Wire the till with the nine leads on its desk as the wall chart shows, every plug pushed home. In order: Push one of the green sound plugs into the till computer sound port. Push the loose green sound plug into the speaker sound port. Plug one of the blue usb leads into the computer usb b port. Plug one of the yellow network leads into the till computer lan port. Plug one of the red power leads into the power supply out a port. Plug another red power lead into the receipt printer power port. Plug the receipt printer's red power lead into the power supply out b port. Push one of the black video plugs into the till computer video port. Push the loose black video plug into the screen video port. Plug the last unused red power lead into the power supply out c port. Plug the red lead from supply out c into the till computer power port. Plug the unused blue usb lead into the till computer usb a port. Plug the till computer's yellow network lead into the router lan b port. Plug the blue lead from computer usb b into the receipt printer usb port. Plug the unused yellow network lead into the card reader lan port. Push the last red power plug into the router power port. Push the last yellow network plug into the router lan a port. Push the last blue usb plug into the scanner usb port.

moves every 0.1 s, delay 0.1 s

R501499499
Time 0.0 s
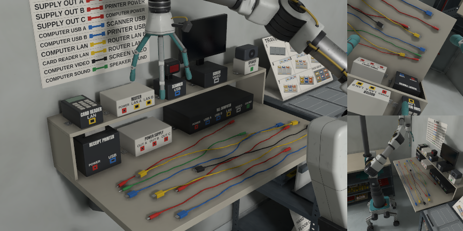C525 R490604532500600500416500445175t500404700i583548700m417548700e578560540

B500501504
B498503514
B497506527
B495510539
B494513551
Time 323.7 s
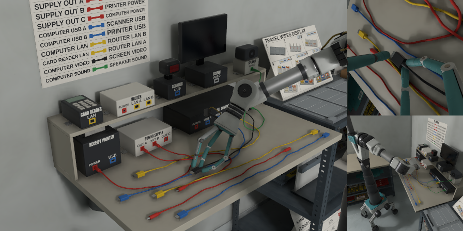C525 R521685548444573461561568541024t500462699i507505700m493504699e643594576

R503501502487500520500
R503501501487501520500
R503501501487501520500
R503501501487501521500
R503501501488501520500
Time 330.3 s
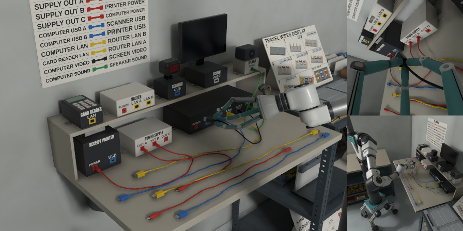C525 R536650569409537518536593494007t500489700i508504701m493504701e689604541

R522477537499523497500e508489498
R525478542499523497500
R526478545499523497500
R527478547499523497500e502498498
R527478549499523497500e498510495
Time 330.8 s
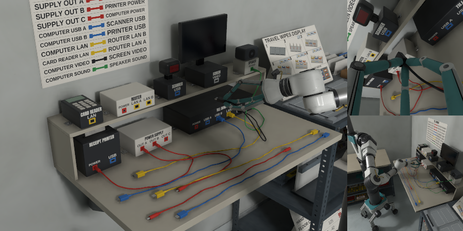C525 R548640591424542550536591479007t500489700i508504701m493504701e692598541

R525482551499523497500e493517497
R522488552499522496500e488513507
R513501553500517497500
R502513551500512498500
R493520543500507499500
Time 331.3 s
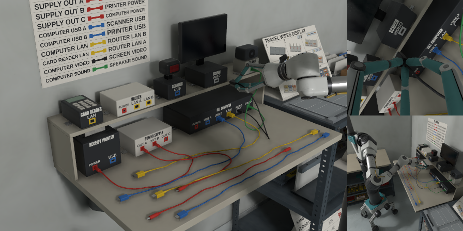C525 R559635613443545568532589467006t500489700i508504701m493504701e688602543

R486519535
R484514526
R485508520
R490503511
R495500505
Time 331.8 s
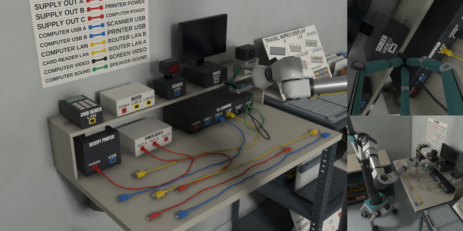C525 R555643629447546572530589465007t500489700i508504701m493504701e679604551

hold
hold
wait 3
R499498498
hold
hold
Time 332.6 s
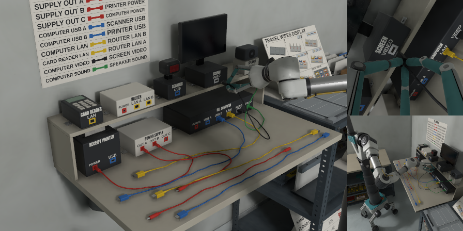C525 R553643630447546572531589465007t500488700i508504701m493504701e678604552

hold
R496498504
R492497510
R491498512
R492499509
hold
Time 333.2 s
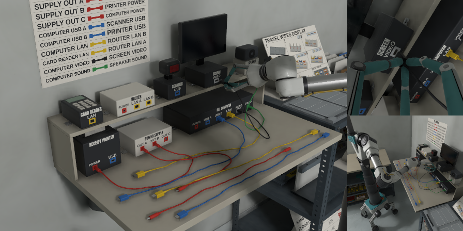C525 R551643633447546572530589465007t500488700i508504701m493504701e676603555

R498499501
hold
R500498499
hold
hold
hold
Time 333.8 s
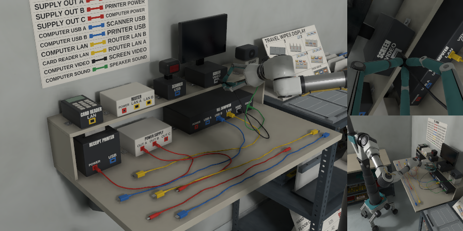C525 R550643635447546572530589465007t500489700i508504701m493504701e675603556

R498500499
R496502500
R496502501
R497500501
R498499501
R499499501501500501500
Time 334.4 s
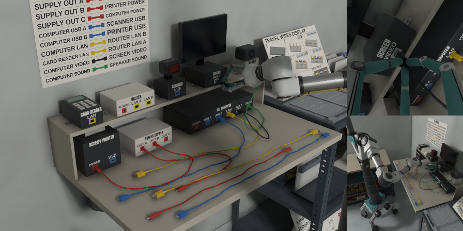C525 R549644635447546572531589465007t500489700i508504701m493504701e673603557

R500500500506499504500
R501501500511498508500
R501502499514498511500
R501502499515498513500
R501502499516497513500t500504498m501491498
